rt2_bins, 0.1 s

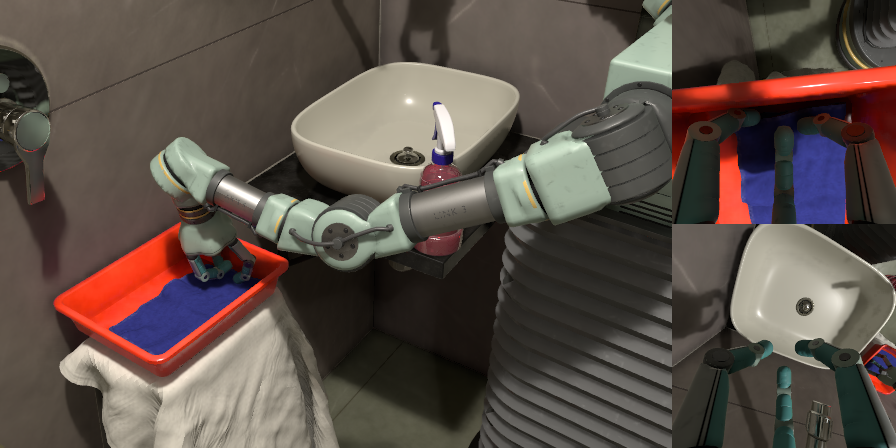R 591 -199 1097, 0 0 -100, 0 100 0, 30, tips 0 -23 147, 20 12 147, -20 12 147. L 611 353 704, -3 -22 -98, -90 -42 12, 37, tips 0 25 140, 34 -19 146, 13 7 121. Camera -185 1056 1482, 52 -66 -54, -79 -61 -1

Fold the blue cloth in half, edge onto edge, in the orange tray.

0 128 128 128 128 128 128 200 128 128 128 128 128 128 128 128 128 129 128 128 128 128 128 188 128 128 128 128 128 128 128 128 128
